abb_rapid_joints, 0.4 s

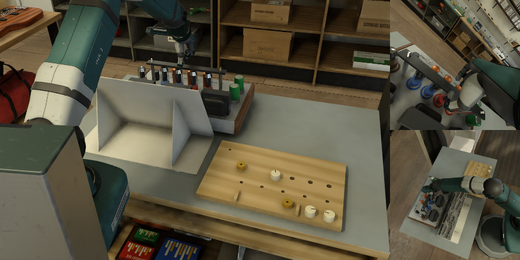R joints 12 44 80 18 1, 739 -126 188, 0 1 -100, 98 -22 0, 21, tips 17 22 106, 17 72 108, 7 44 74. Torso joints 668. Base. Camera -436 -345 767, 80 13 -59, 14 -99 -3
MoveAbsJ [11.8,44.5,80.3,18.3,0.8], vmax, fine, tool0;
g_MoveTo 20.5;
Set_thumb [16.9,22.1,106.3];
Set_index [16.9,71.7,107.7];
Set_middle [6.5,43.6,74.1];
Set_torso [668.2];
Set_base [0.0,0.0,0.0];

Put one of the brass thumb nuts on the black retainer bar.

MoveAbsJ [11.9,44.2,80.1,18.8,0.8], vmax, fine, tool0;
g_MoveTo 22.8;
Set_thumb [16.9,20.1,110.3];
Set_index [16.9,74.7,113.7];
Set_middle [5.5,43.6,78.1];
